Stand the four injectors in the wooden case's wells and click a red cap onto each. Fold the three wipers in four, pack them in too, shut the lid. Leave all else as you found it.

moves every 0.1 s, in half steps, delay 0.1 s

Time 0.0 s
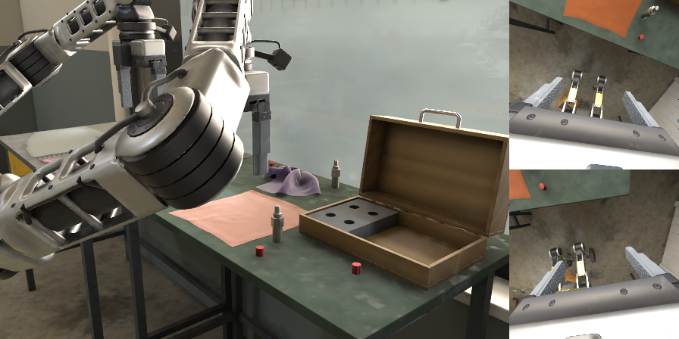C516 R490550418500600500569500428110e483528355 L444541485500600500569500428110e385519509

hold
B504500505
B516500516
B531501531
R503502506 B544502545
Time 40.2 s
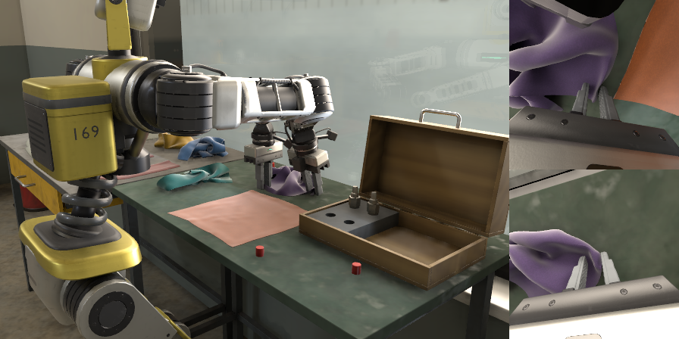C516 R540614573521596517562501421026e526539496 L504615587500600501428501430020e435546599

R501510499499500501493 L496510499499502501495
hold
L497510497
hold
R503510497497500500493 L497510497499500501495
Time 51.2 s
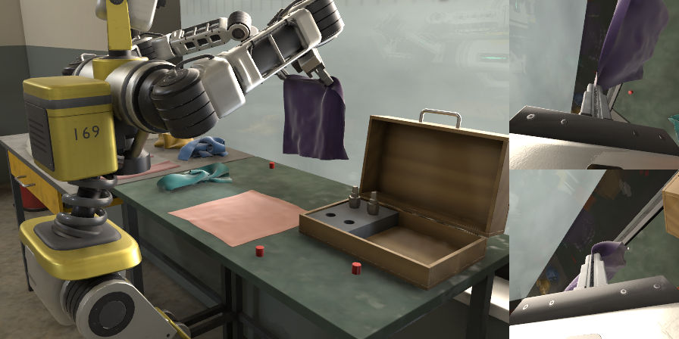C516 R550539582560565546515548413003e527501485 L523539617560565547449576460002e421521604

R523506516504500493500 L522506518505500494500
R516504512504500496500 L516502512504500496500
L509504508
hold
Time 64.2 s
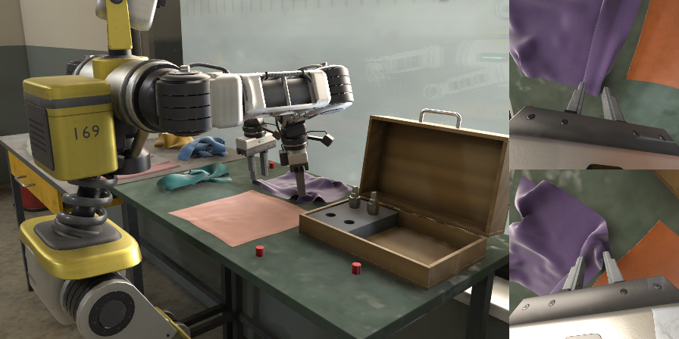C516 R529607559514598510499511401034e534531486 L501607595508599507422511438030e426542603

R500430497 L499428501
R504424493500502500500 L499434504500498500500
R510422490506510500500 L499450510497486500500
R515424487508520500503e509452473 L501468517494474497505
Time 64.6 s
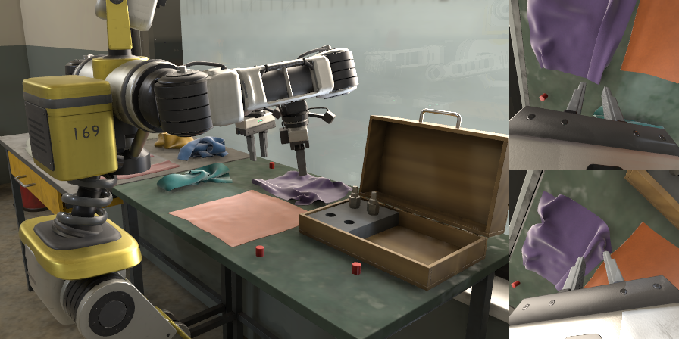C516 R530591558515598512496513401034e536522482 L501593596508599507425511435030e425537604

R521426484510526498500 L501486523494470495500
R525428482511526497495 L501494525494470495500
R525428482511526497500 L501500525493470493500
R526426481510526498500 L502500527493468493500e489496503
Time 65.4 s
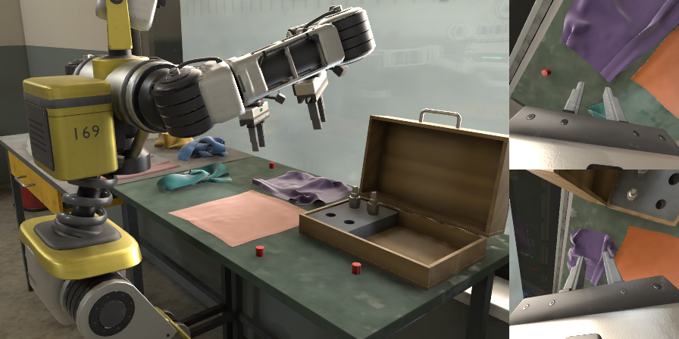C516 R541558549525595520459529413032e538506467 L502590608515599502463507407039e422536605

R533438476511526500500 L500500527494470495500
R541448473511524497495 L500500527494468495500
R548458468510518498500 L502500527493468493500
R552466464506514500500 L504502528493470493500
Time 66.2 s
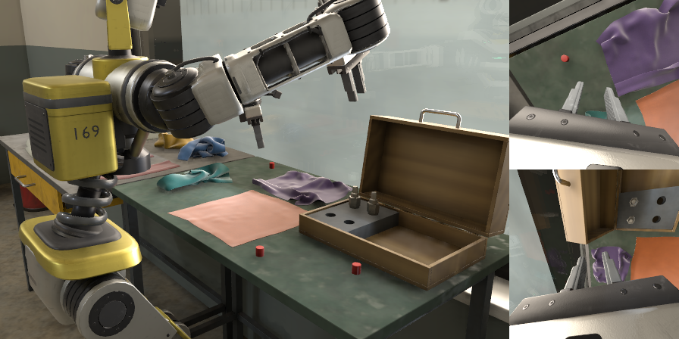C516 R563542534531592524438539431030e540502450 L503592620522598503511501401039e420539605

R568490456506510500500 L511514535503470494500
R568490456506512500496 L510516534501468496500
R568490456504512501500 L508516535501468496500
R569490455504512501500 L508516535503468494500e513498498
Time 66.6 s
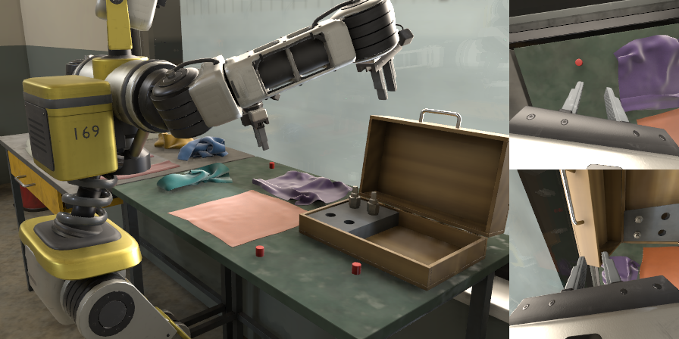C516 R578540524532591525433541438029e541505443 L506596628524597510534501406039e423540604

R569492455504512501500 L511516535503468494500e513502495
R565496457504510501500 L511514535503470494500e514506494
R557504462503506500500 L508514529501474496500
R547510470501502499497 L505512524503478497500
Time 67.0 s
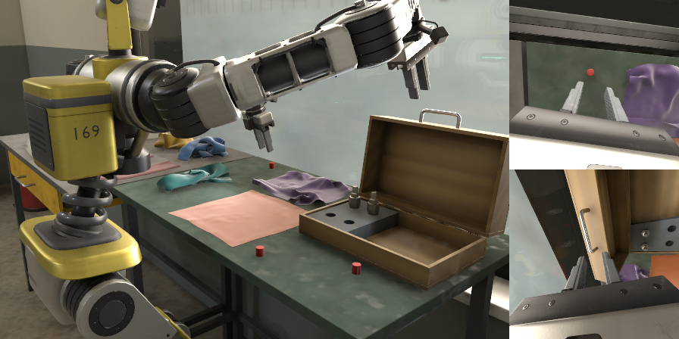C516 R591539515533591525428542444029e542507439 L508599635525596516554500416039e426541603

R535510477 L504508520501482499500
R523508484 L503506514501488499500
R512504492
hold
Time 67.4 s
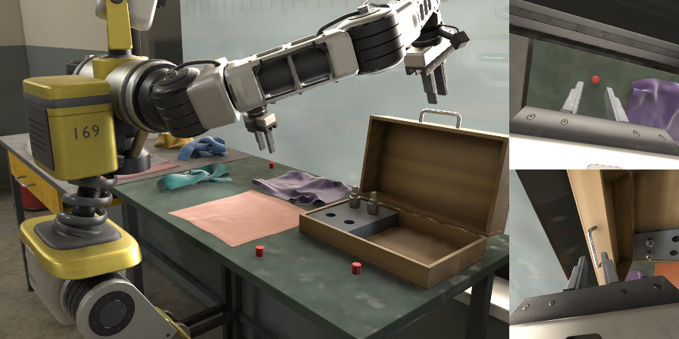C516 R597541511534591525428542444026e542509437 L509600638524595520562501421039e428542602

R500500500
hold
R500502500
R503508503
R506516505500500500503
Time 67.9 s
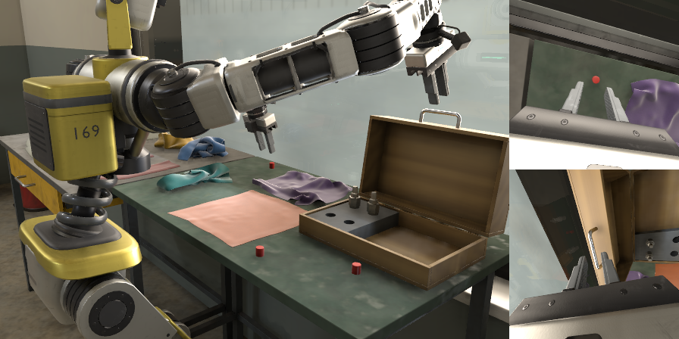C516 R597542511534591525428542444026e542509438 L509600638524595520562501421039e428542602

R509526508
R509532511501500501495
R509534511
R510530510
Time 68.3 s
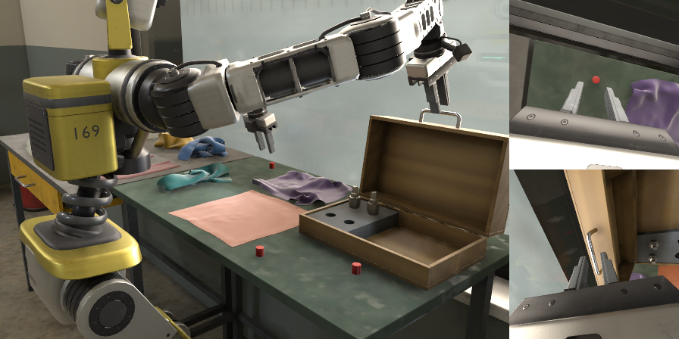C516 R599548513533591526428542445024e543512439 L509600638524595520562501421039e428542602

R507522507
R506516505
R503508503
hold
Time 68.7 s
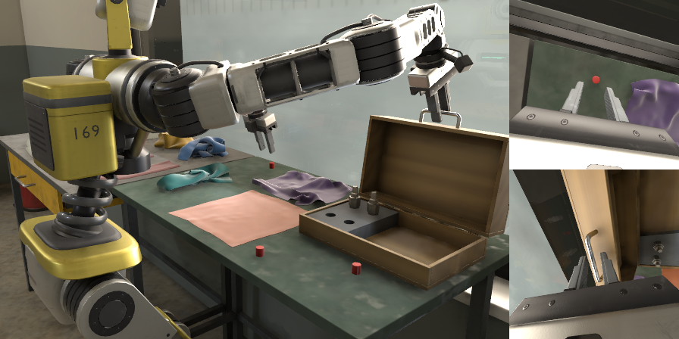C516 R601552514533591526428542445024e544513441 L509600638524595520562501421039e428542602

hold
R500500500500500500497
hold
R500500500500500500497
R500500500500500500497
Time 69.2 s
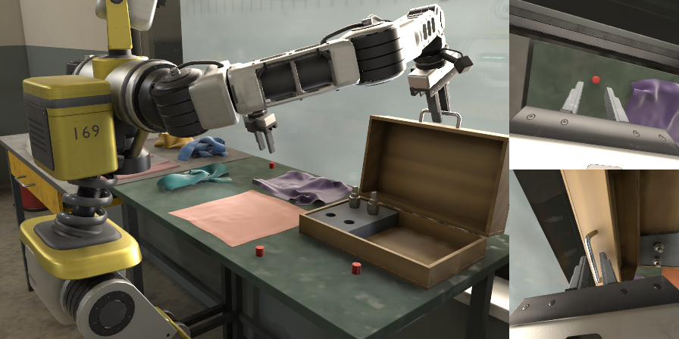C516 R601552514533591526428542445019e544513440 L509600638524595520562501421039e428542602

R500500500500500500497
R500500500500500500497
R500500500500500500497
R500500500500500500497
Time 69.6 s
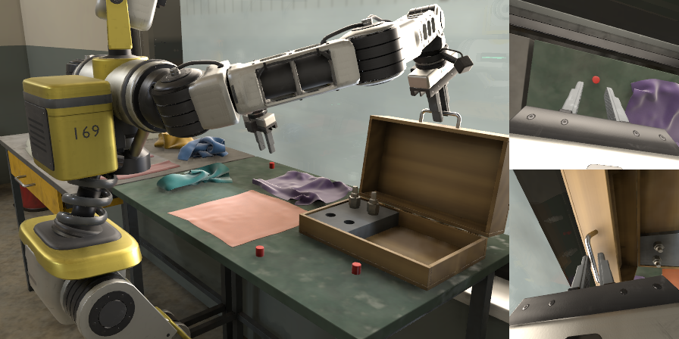C516 R601552514533591526428542445013e544513440 L509600638524595520562501421039e428542602

R500500500500500500497
R500500500500500500497
hold
R500502500500500500497
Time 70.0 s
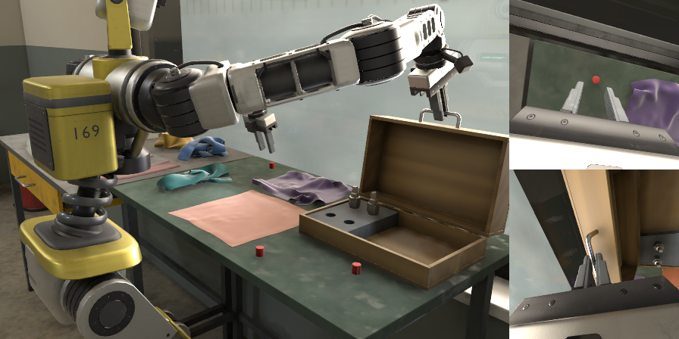C516 R601552515533591526428542445008e544513441 L509600638524595520562501421039e428542602

hold
hold
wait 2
R491500495
R484498488
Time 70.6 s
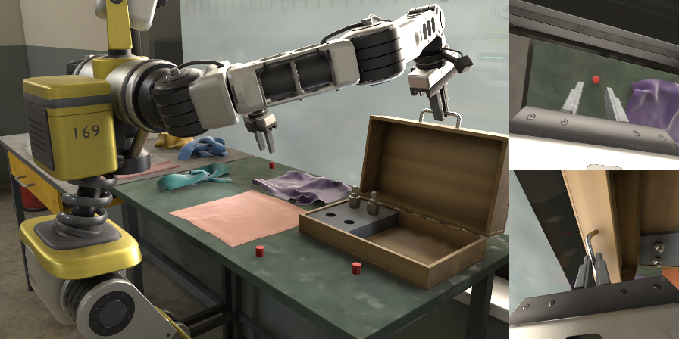C516 R600552514534590526428543445008e543513440 L509600638524595520562501421039e428542602

R475496480
R466494474e493490463
R462496470
R459498468
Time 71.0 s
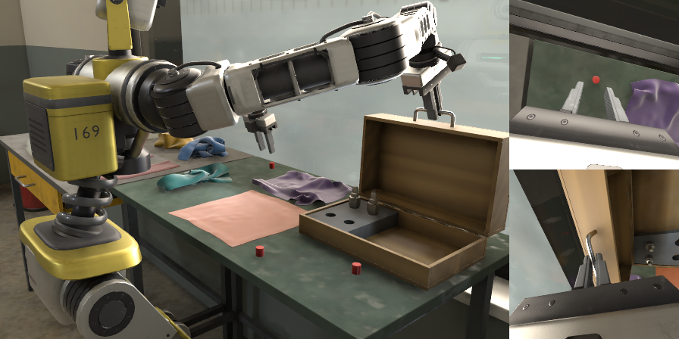C516 R594550509534590526428543445008e542512432 L509600638524595520562501421039e428542602

R456500468
R456502468
R456506468
R456508468
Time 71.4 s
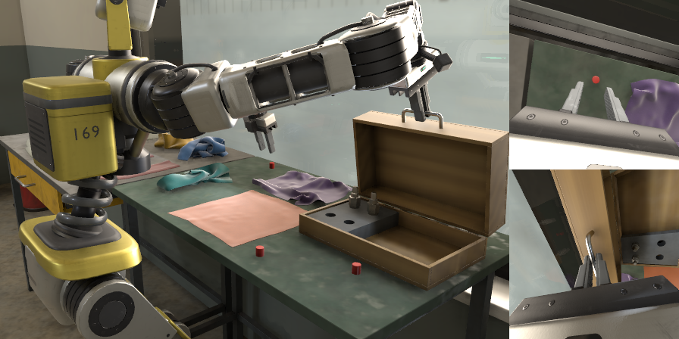C516 R584550502534590526428543445008e540514422 L509600638524595520562501421039e428542602

R456510468
R458514469
R458516469
R459518470
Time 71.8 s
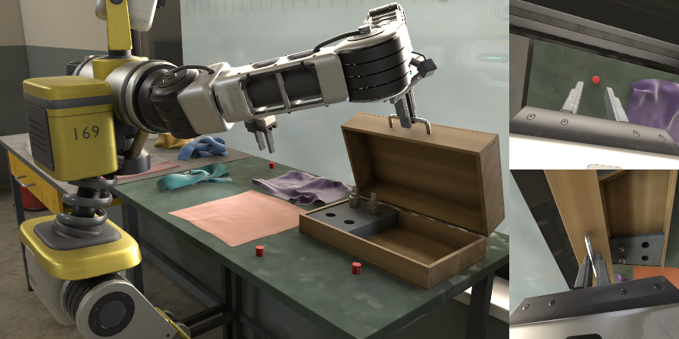C516 R575553495534590526428543445008e537517413 L509600638524595520562501421039e428542602

R461520472
R461522472
R461524472
R462526473
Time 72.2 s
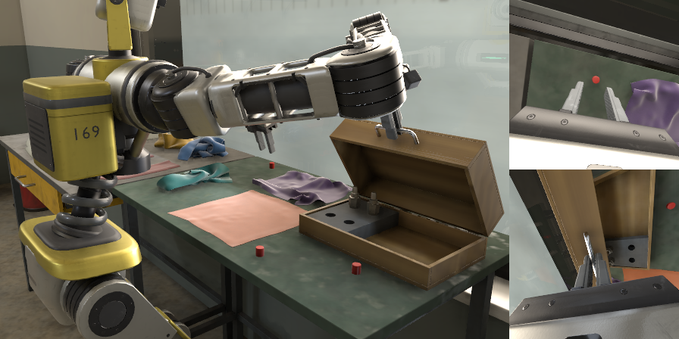C516 R567558488534590526428543445008e533521405 L509600638524595520562501421039e428542602

R464528474
R465530476
R467534477
R467536477
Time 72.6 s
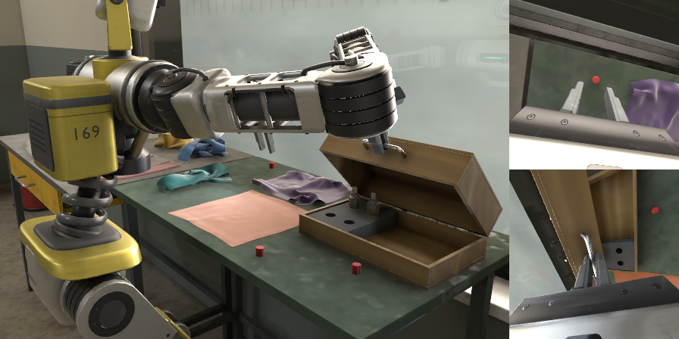C516 R559564482534590526429543444008e529526398 L509600638524595520562501421039e428542602

R468538479
R470538480
R472540480
R475542483
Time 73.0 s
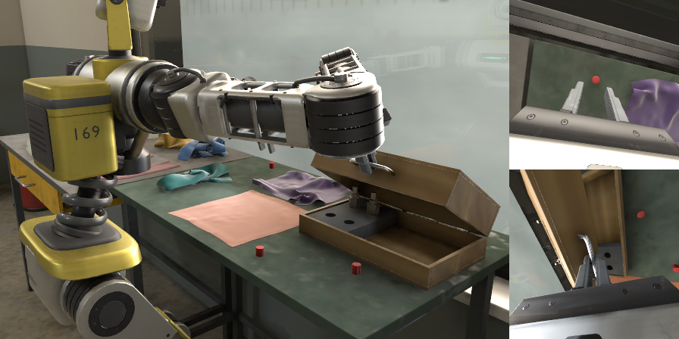C516 R553573477534591526429542444008e524530392 L509600638524595520562501421039e428542602

R477544484
R478544485
R480546487
R481548488
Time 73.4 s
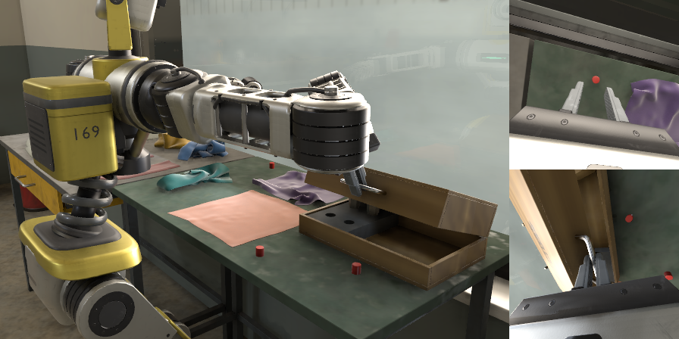C516 R548583474534591526429542444008e519533388 L509600638524595520562501421039e428542602

R483548489
R484548491
R487542493
R490534496
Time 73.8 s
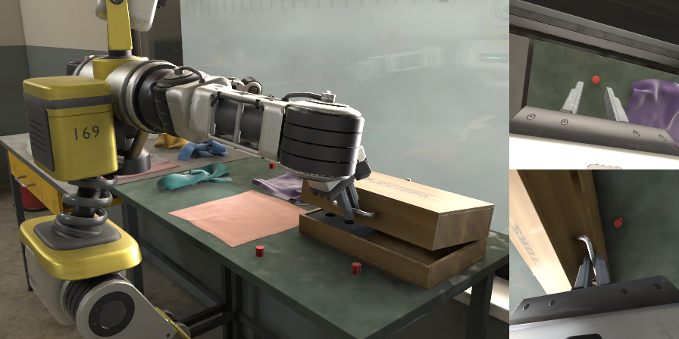C516 R545593471534590526429543444008e517534386 L509600638524595520562501421039e428542602

R494526497
R496518499
R497510500
hold
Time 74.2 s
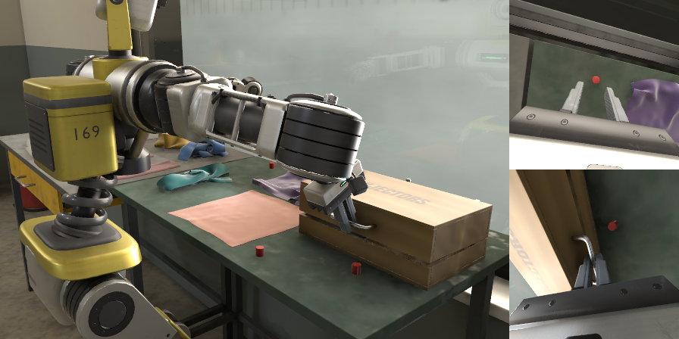C516 R544598471534591526429543444008e517534386 L509600638524595520562501421039e428542602

R499498501
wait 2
R499500501
hold
R499502501
R499502501
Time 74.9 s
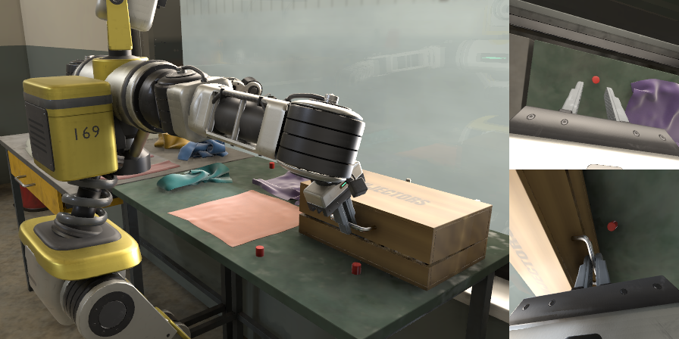C516 R544598471534591526429542444008e517534386 L509600638524595520562501421039e428542602

R499504501
hold
R499502501
R499502501
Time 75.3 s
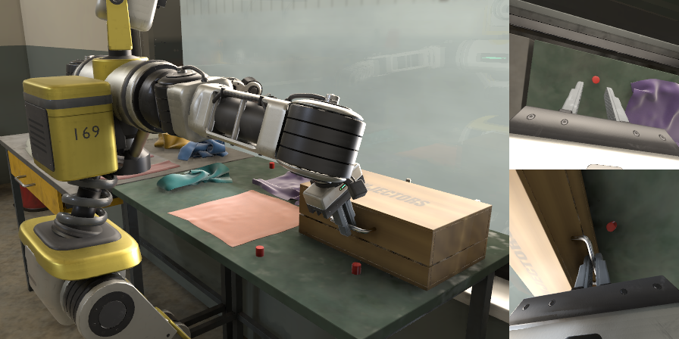C516 R544599471534591526429542444008e517534387 L509600638524595520562501421039e428542602

R499502501
hold
hold
R500498503501502501514
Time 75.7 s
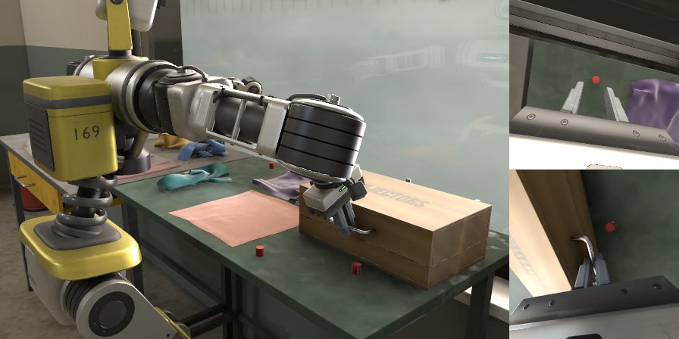C516 R544600471534591526429542444008e517534387 L509600638524595520562501421039e428542602

hold
hold
hold
hold
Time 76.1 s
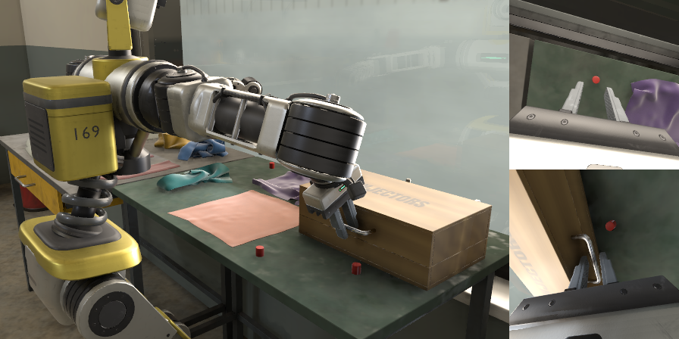C516 R544599471533591526428542445022e517534387 L509600638524595520562501421039e428542602

hold
R499484499
R496466496
R496448496
R500456497
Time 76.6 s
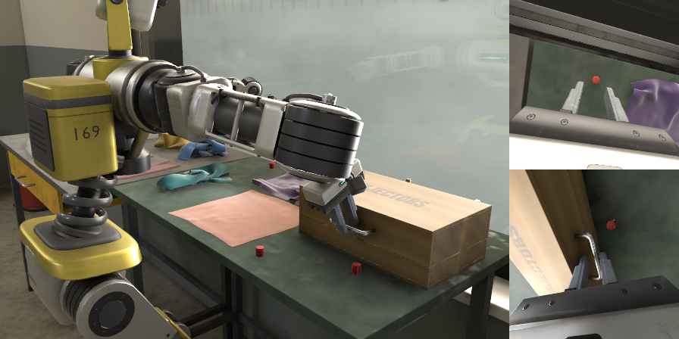C516 R543593470534591526428542445022e515534385 L509600638524595520562501421039e428542602

R501480499499500501500
hold
hold
hold
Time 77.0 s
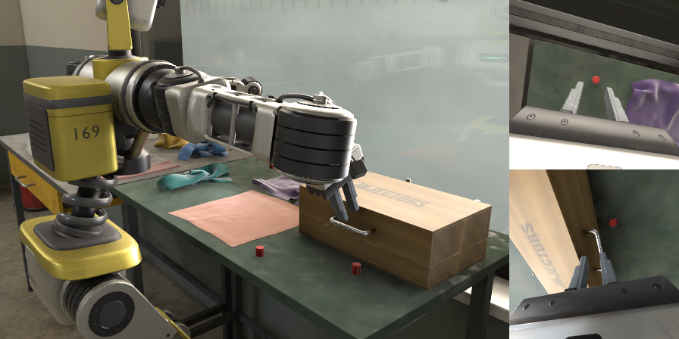C516 R543590470533591526428542445022e515534385 L509600638524595520562501421039e428542602

R500490500497498503500
R503480500493496507500
R504468501488494510500
R504460504485490513505
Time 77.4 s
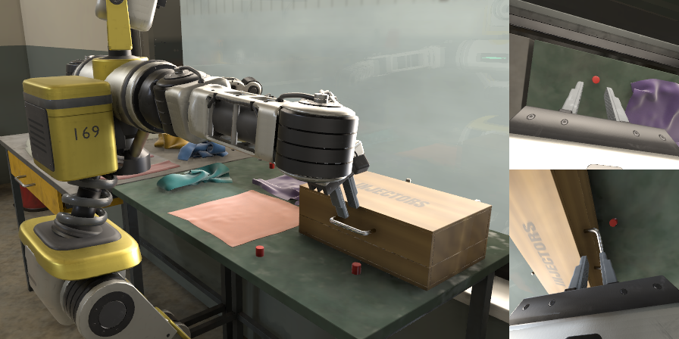C516 R543587470529593523427537442022e518533387 L509600638524595520562501421039e428542602

R509460511482488513500
R516468521479484511500
R525478537477482504500
R530488550477480498506
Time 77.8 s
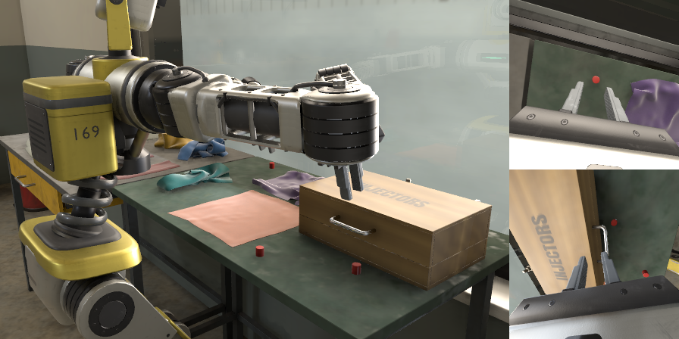C516 R546579474519597512432522430027e529529398 L509600638524595520562501421039e428542602

R533494553479478497500e553466582
R533494553479478497504e544468582
R535492554480478495500
R535494554480478495504
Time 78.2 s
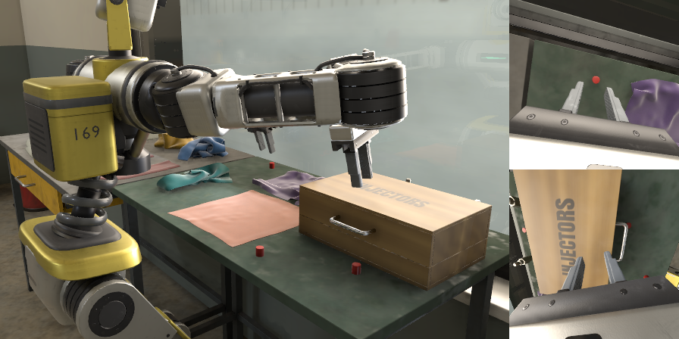C516 R553578485520598499445510417037e539522416 L509600638524595520562501421039e428542602

R536496555481478496500
R538498557484476496500
R539502561491474495500
R541504565498470493504
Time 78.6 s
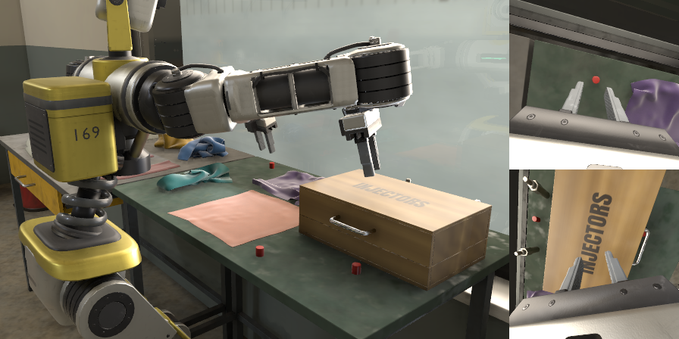C516 R562577497524597490460500408041e544520433 L509600638524595520562501421039e428542602

R542506569501470493500
R542506569500470494500
R542506569500470494500
R542506569501470496504
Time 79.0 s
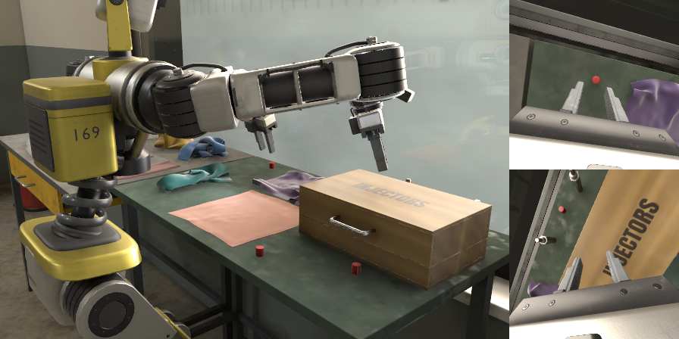C516 R571578512529595495482500402045e545521446 L509600638524595520562501421039e428542602

R541506568500468494500
R541508568500470494500
R541518565501476496500
R540528559501482496500
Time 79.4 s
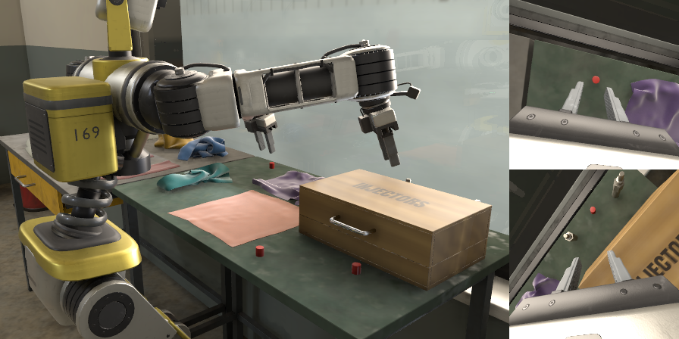C516 R580580527533594501504500400049e544523459 L509600638524595520562501421039e428542602

R533536550
R527538539501496499504
R519534526
R513524518
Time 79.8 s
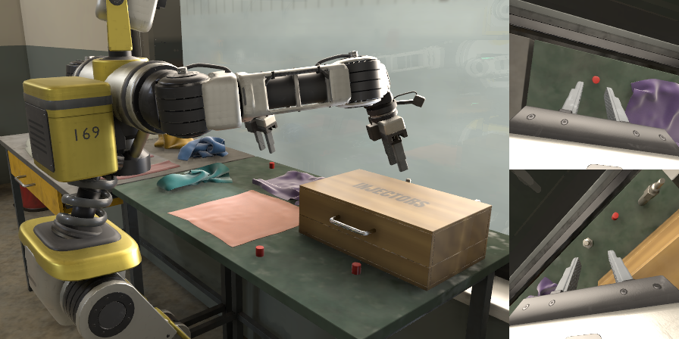C516 R587588537534594503511500401053e542529469 L509600638524595520562501421039e428542602

R507512510
R503504503
hold
R501498499500500500503
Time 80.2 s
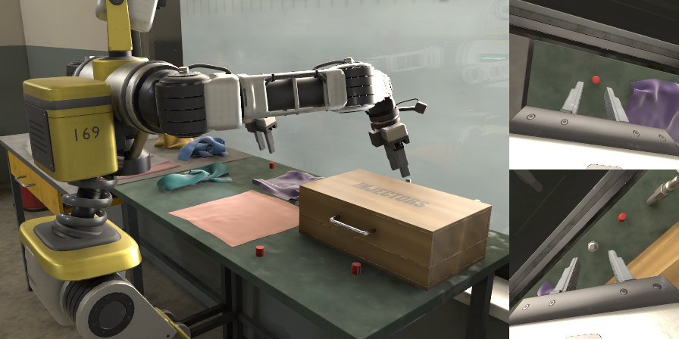C516 R588590539534594504511500401053e542530471 L509600638524595520562501421039e428542602

hold
R500500500501502499496
R501506501501504499500
R506514503500506497493
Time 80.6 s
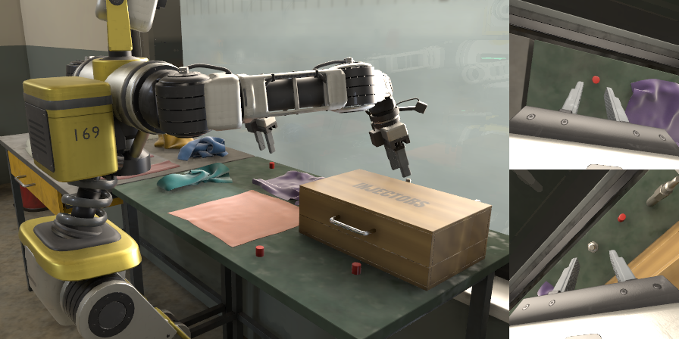C516 R588590539534594504510500401056e542530471 L509600638524595520562501421039e428542602

R509522503500512497500
R510528504500514497500
R513536504500514497500
R514540502500512497500
